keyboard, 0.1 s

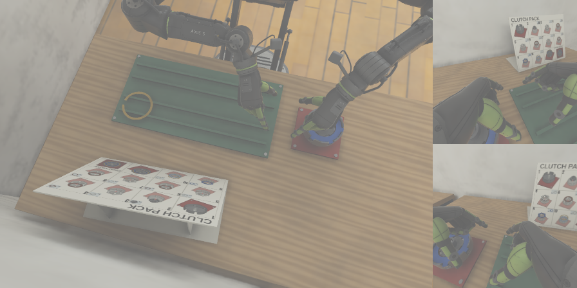R 132 777 351, 57 80 -17, -28 -1 -96, 70, tips 15 -11 123, 15 104 124, 6 44 74, -10 40 66, -21 39 60. L 215 776 325, -54 83 16, 29 1 96, 69, tips 15 11 124, 15 -104 124, 6 -43 74, -10 -40 65, -22 -39 59. Base. Camera 881, -3 95 30, 100 3 0

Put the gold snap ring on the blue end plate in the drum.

R> a22 f1 w4 L> a23 w3
